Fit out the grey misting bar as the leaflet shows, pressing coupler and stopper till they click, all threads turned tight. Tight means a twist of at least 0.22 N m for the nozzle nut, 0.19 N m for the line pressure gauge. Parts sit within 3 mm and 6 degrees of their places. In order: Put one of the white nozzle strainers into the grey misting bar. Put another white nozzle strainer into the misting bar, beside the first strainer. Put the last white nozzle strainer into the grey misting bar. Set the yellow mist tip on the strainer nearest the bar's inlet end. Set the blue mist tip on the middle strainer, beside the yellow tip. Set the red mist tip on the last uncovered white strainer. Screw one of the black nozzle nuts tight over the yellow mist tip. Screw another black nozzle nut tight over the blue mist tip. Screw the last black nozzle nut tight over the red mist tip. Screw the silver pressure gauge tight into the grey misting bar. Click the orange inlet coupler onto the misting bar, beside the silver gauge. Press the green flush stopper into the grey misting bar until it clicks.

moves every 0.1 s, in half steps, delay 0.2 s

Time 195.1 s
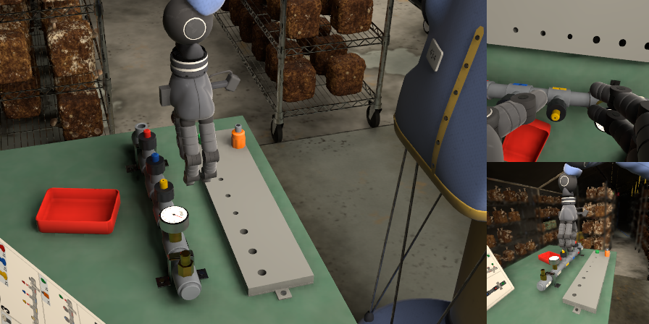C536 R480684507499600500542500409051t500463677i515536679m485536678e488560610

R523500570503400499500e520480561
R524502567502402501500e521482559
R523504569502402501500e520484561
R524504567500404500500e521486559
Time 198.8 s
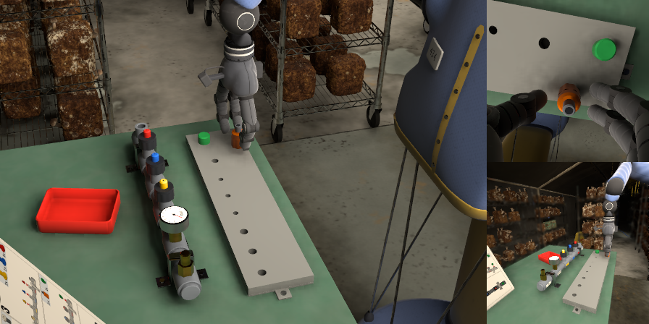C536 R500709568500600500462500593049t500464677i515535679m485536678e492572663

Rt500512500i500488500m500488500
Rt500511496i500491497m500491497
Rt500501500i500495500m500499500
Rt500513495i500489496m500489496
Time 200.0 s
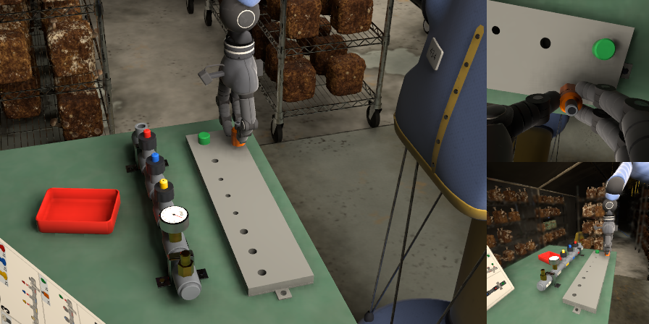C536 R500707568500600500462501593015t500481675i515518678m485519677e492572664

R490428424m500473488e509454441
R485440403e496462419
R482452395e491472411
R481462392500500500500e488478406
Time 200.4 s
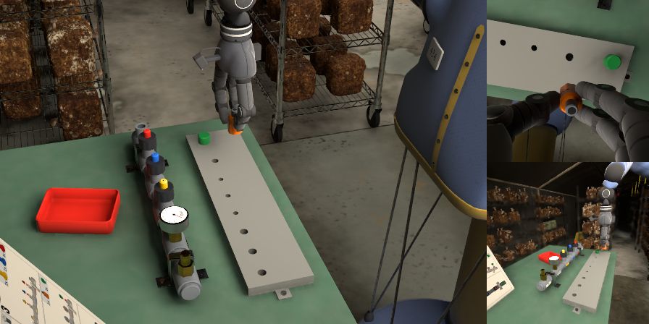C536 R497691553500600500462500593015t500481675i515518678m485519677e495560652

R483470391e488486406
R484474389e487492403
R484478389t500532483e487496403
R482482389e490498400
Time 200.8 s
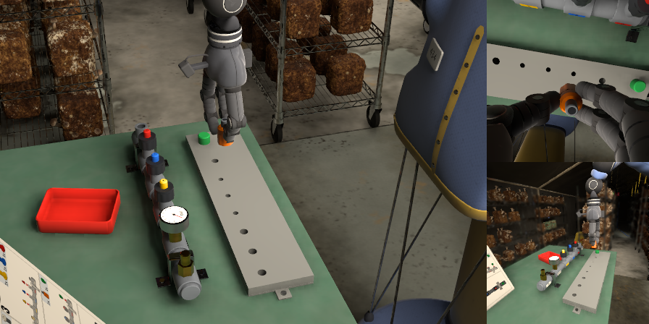C536 R493685533500600501462500593015t500481675i515518678m485519677e494556636

R481486386e494502402
R481488386
R483492387
R483496387
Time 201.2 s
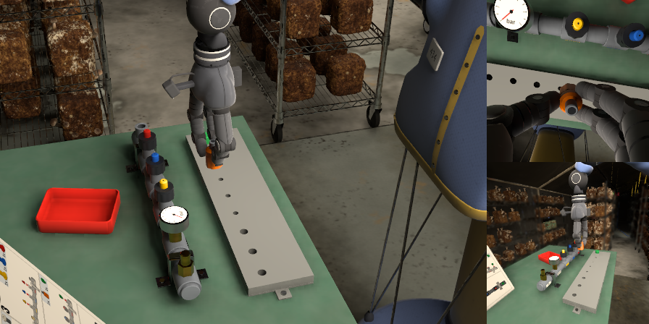C536 R489682509501600501462500593015t500481675i515518678m485519677e492555613

R483498387
R482502389499500502500e510516395
R482510389e512520394
R485518404
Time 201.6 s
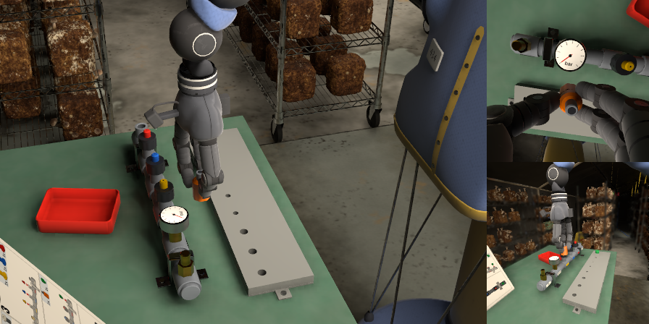C536 R484682485501600501462499593015t500481675i515518678m485519677e492557591

R490522434
R494518464
hold
Rm500474488
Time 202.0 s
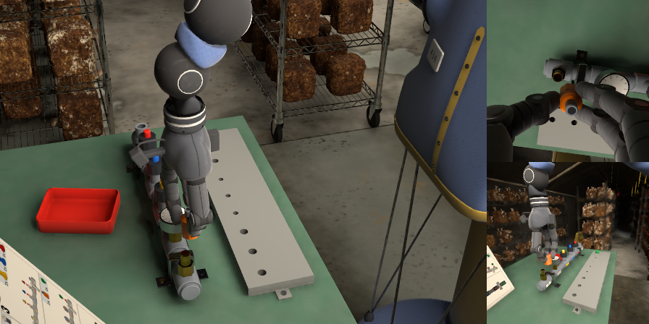C536 R481686467500600501462499593015t500481675i515518678m485519677e494562571

hold
hold
R500500494
R499502485503500503500
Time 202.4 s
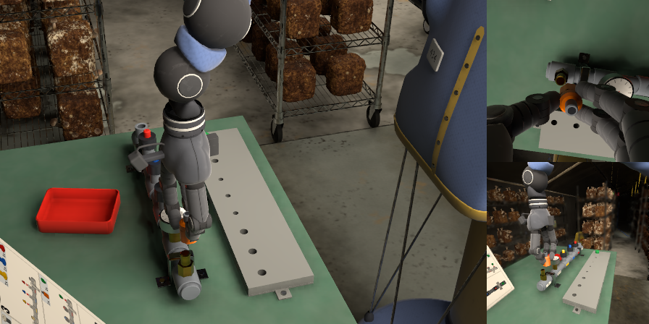C536 R480686467500600500462500593015t500481675i515518678m485519677e494563570

R499506480
R500508478503500503500
R499508487503500503500
R501508492
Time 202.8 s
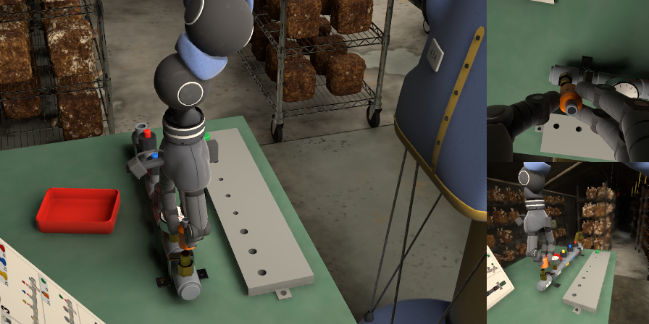C536 R480687464499600502462498593015t500481675i515518678m485519677e495563566

R501510496
R501512498
R502516501
R503522499
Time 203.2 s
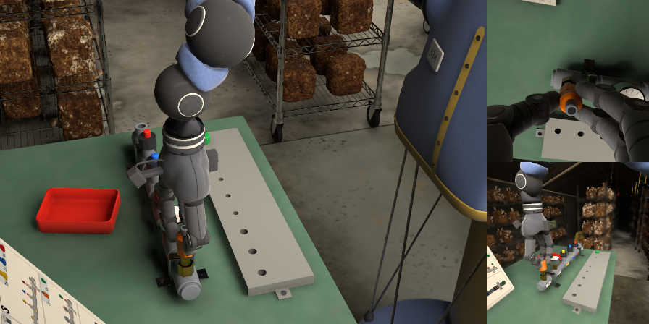C536 R479690462498600503462496592015t500481675i515518678m485519677e496565563

R504524501
R504516501
R504510501
R504508501
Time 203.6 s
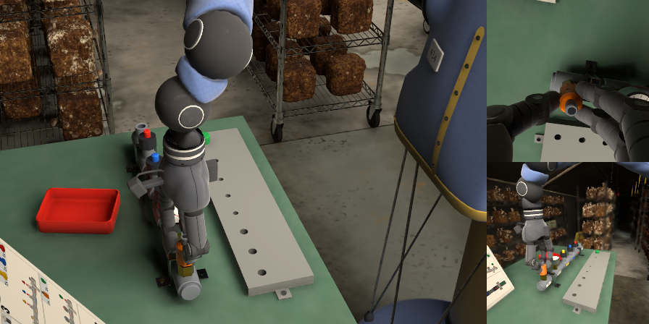C536 R479695462497600503462496592015t500481675i515518678m485518677e494567562

R504512501
R504516501t500533483i500470485m500473488
R504520501
R504526501t500535481i500471486m500472487
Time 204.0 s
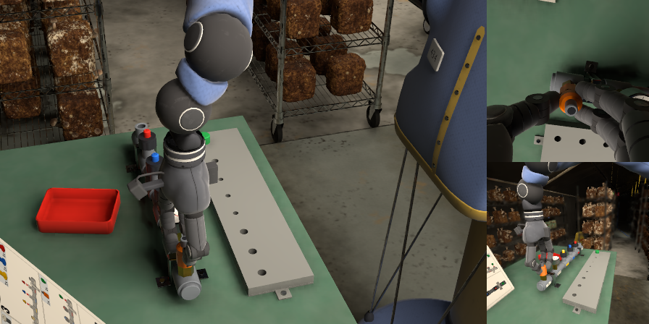C536 R479695462497600503462496592015t500481675i515518678m485518677e494568562

hold
R504526501t500536480i500470486
R504524501503500499500m500471487
hold
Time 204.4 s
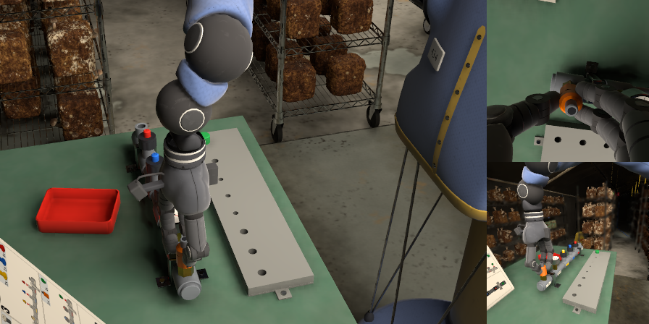C536 R479696462497600503462497593015t500481675i515518678m485518677e494568562

hold
R504520501
R504512501
R504506501
R504500501
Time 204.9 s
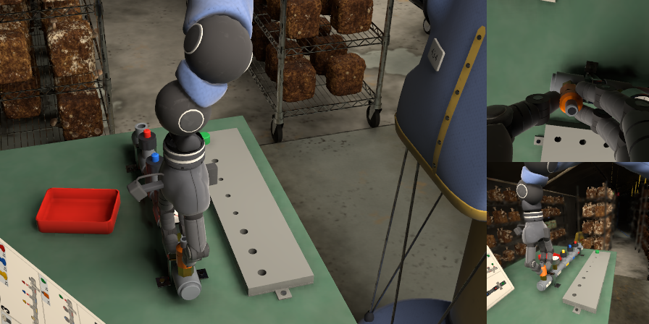C536 R479695462497600503462496592015t500481675i515518678m485518677e494568561

R504496501
R504494501
R504492501
hold
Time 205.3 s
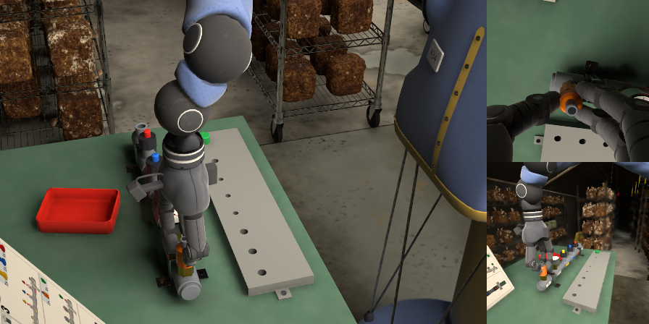C536 R479695462498600504462496592014t500481675i515518678m485518677e494568561

hold
Rt500526487i500478490m500479491
R504490501t500508497i500493498m500494498
Rt500499500i500501500m500501500
R504486501t500498500i500502500m500502500
R504480501t500498500i500503500m500503500
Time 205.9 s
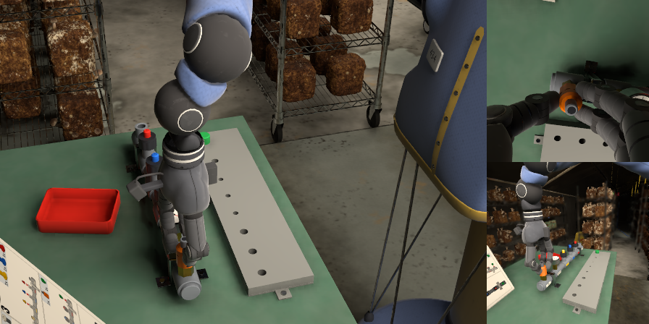C536 R479695462498600504462496592018t500479676i515519678m485519678e494568562

R504474501t500497500i500504500m500504500
R503468499t500495500i500506499m500505500
R501462503i500504499m500504500
R501460526
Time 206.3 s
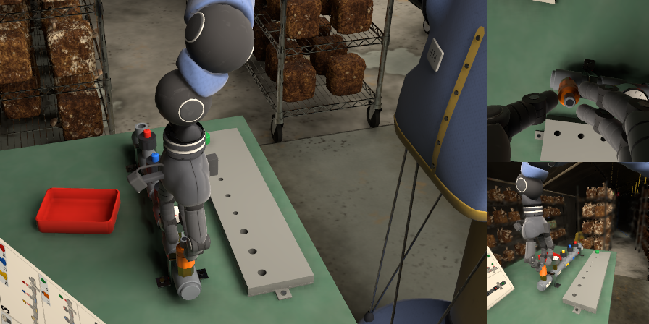C536 R479691462498600503462496592024t500476676i515523679m485523678e495566563

R502460556i500501500
R503468584500502500500m500501500e491470582
R503480599e486476595
R505490607499502497500e481486602
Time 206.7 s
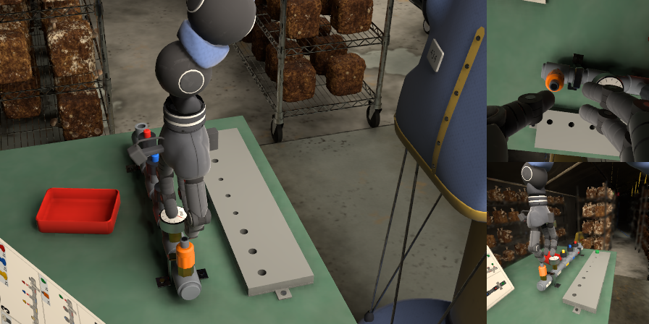C536 R479683470497600503462496593031t500472676i515526678m485526678e496561569

R503498606499502497500
R503502606
R503504606501502498500t500499500
R505504607501504498500
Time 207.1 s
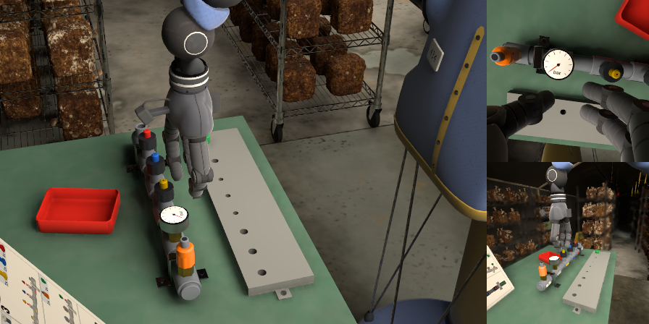C536 R480682493498600502464498593031t500473676i515526678m485526678e493556591

R505508607e496500597
R503510606e501500594
R504512604501502498500e500508596
R504514604e501514599
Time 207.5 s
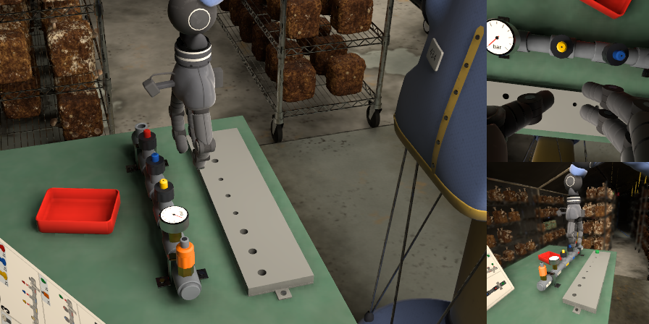C536 R481683516499600501465498594032t500472676i515526678m485526678e491556614

R502516603500502500500e506516598
R504520602500502500500e508520597
R504524602500504500500e508524597
R502528601e509528595
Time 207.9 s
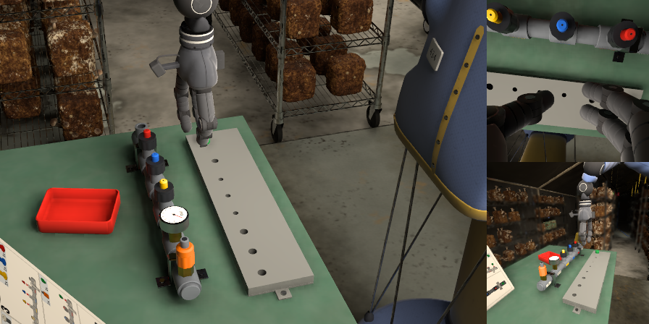C536 R481687538499600500467499594032t500472676i515526678m485526678e493557636

R503532599503502499500e510532593
R503540595501502498500e510538587
R503546584e506544579
R503548559e492556561
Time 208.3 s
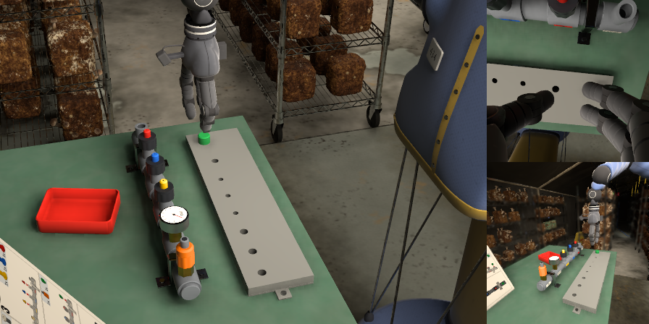C536 R482695563500600500469500595032t500472676i515526678m485526678e496565661

R503542531e479564539
R503524510502502501500e481546521
R502506501
hold
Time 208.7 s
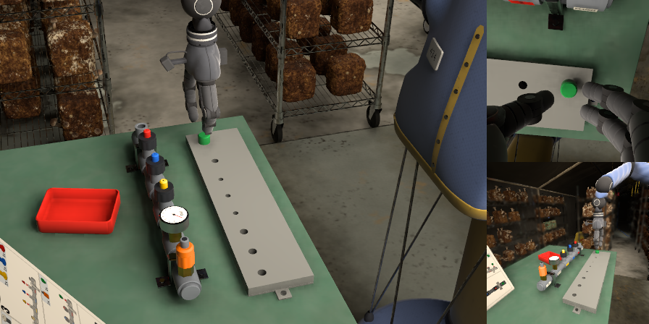C536 R482704571500600499469501595032t500472676i515526678m485526678e494574670

hold
R504510495
R505524493
R504530495500498500500
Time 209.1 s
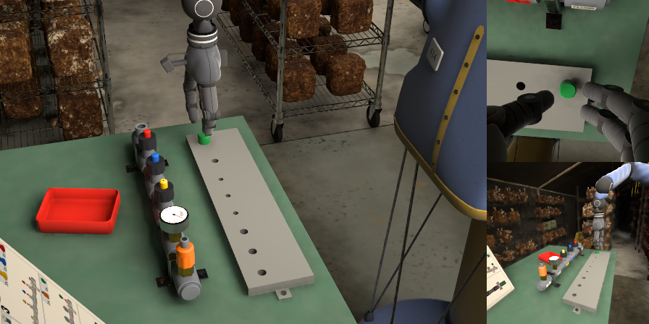C536 R482704571500600500470500595032t500472676i515526678m485526678e494576671

R501526496
R503520499
R503514499
hold
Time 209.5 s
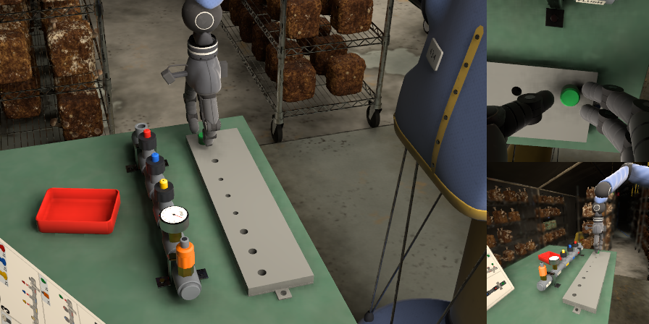C536 R482711571500600500469500595032t500472676i515526678m485526678e491579669

hold
hold
Rt500507500i500492500m500492500
Rt500510500i500489500m500489500
R501500498t500510501
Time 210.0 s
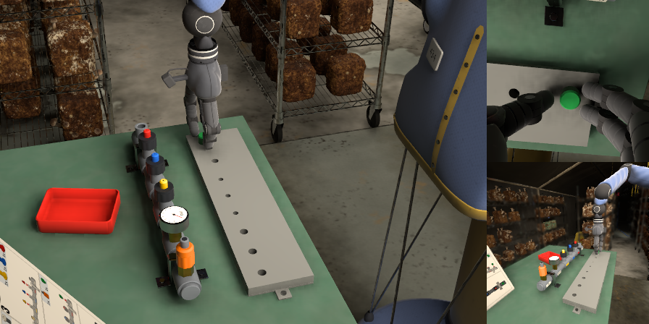C536 R482712571500600500469500595032t500472676i515526678m485526678e490580669

Rt500508498i500494498m500493498
Rt500519491i500485494m500486494
Rt500531482i500475488m500476488
R503494497t500534480i500472486m500474487
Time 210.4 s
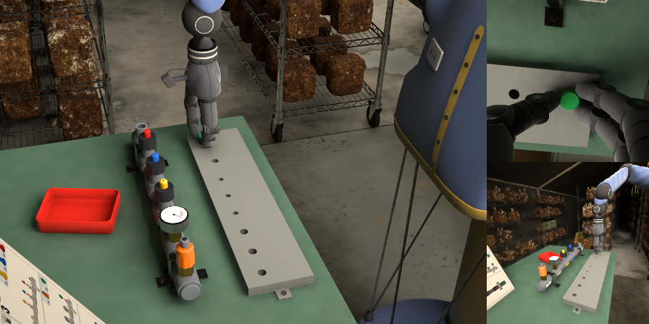C536 R482712571500600500469500595014t500481676i515518678m485517677e490581668

R503486497t500535480i500469485m500471486
R503478499
R503472499e511486504
R497458497e517476506
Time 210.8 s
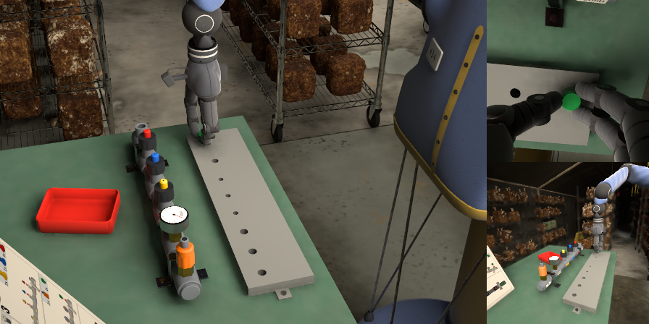C536 R482710571500600500469500595012t500483675i515518677m485516677e490579669

R485436494
R460424492
R436430489
R414446485e501480479
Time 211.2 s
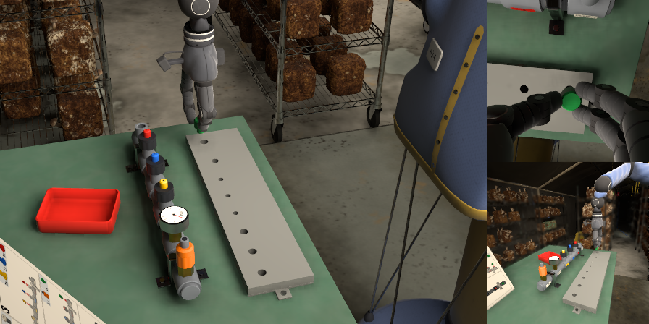C536 R479700570500600500469500595012t500483675i515518677m485516677e494575670

R401462484e493486467
R408480483502500501500e486496465
R432498487
R460506492
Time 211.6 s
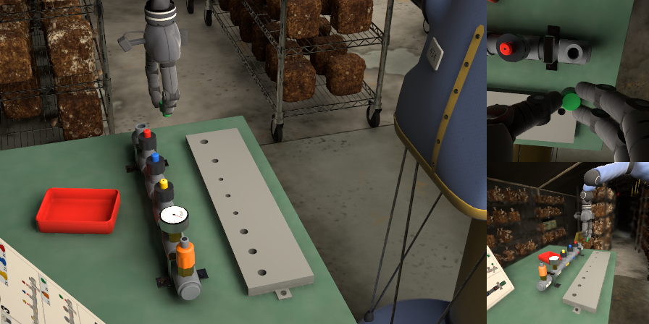C536 R460690567501600500469500595012t500483675i515518677m485516677e495570666

R486502497
hold
hold
hold
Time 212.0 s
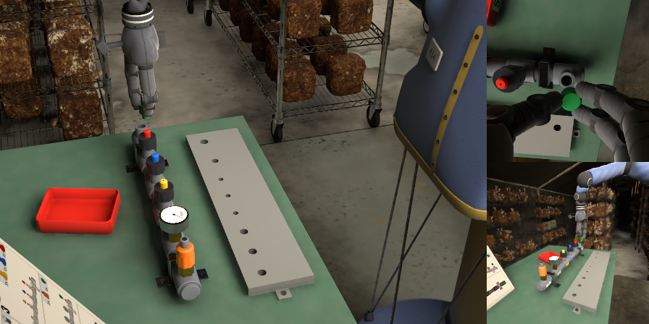C536 R452691566501600500469500595012t500483675i515518677m485516677e492571662

R498500493503500503500
R493504489504500506500
R494506487504500506500
R495506490
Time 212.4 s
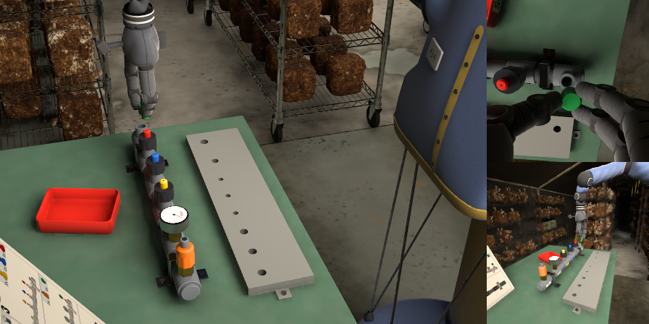C536 R452692565498600502469498595012t500483675i515518677m485516677e491570659

R496508492503500503500
R500508496
R501510496
R503510499
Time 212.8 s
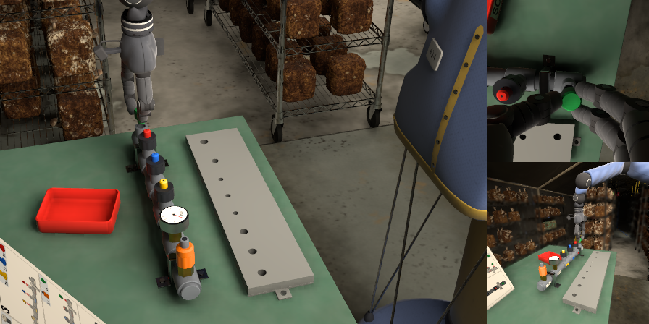C536 R450694564496600504469495595012t500483675i515518677m485516677e490570656

R503512499
R503512499
R503510499
R503508497
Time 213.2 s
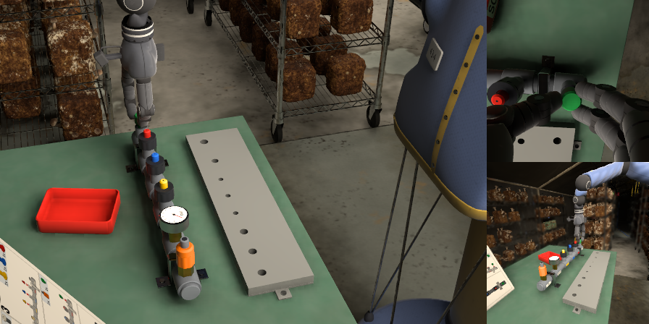C536 R450697564496600504469495595012t500483675i515518677m485516677e489572656

R503506497
R503508499
R503512499
R503516499
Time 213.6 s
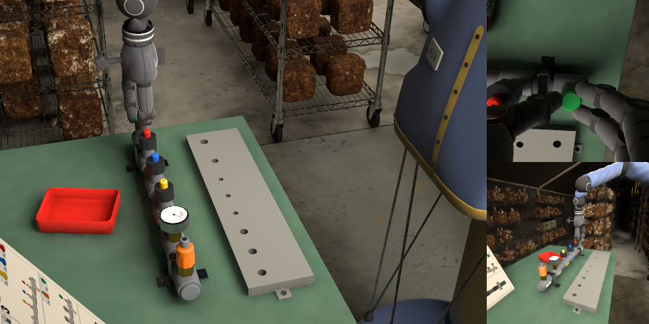C536 R450698564496600504469495595012t500483675i515518677m485516677e488573656

R503520499t500533482i500468485m500472487
R503524499t500534481i500470486e492512499
hold
hold
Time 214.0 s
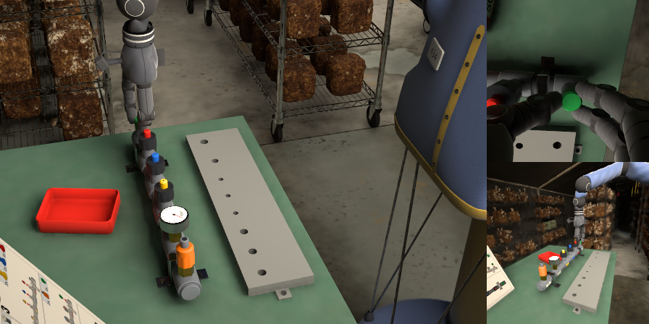C536 R450699564496600504469495595012t500483674i515518677m485516677e488573655

hold
R504516500
R504508500
R504502500
R504496500
